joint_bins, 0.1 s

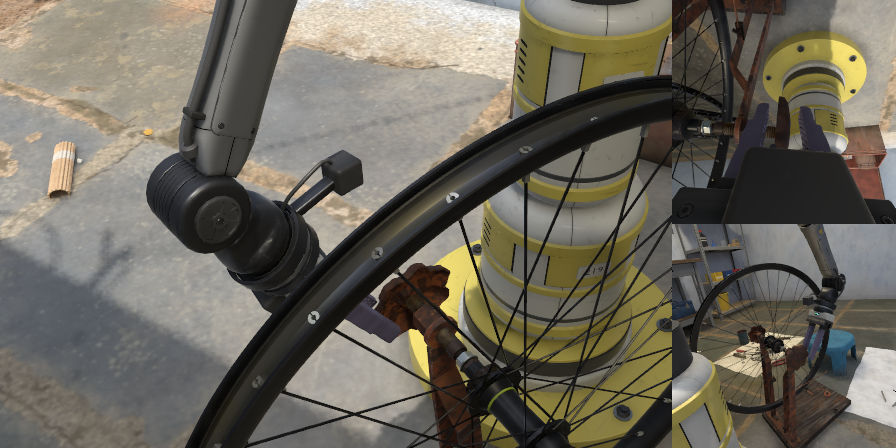R joints 57 109 5 33 9 65 8, 241 -306 428, -17 51 -84, -95 -33 0, 31. Camera 662 -377 928, -74 8 -67, 18 98 -8

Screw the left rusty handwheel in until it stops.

127 109 141 147 129 105 126 98
